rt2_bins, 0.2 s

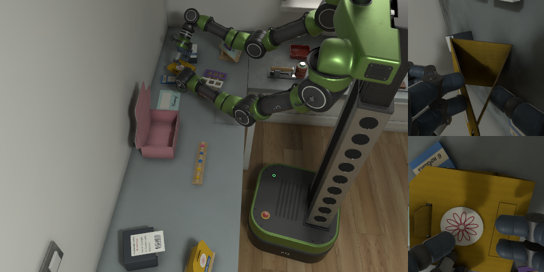R 732 -252 89, 10 11 -99, -20 -97 -12, 33, tips 0 -26 130, 12 24 131, -12 24 131. L 695 -201 64, 23 -91 -35, 22 40 -89, 20, tips 0 21 146, 12 -19 146, -12 -14 145. Base. Camera 193 1130 1300, 19 -61 -77, -96 -29 -1

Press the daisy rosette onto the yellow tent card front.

0 135 116 131 110 112 155 189 128 128 128 128 128 128 128 128 128 128 128 128 128 128 128 244 128 128 128 128 128 128 128 128 128 128 128 128
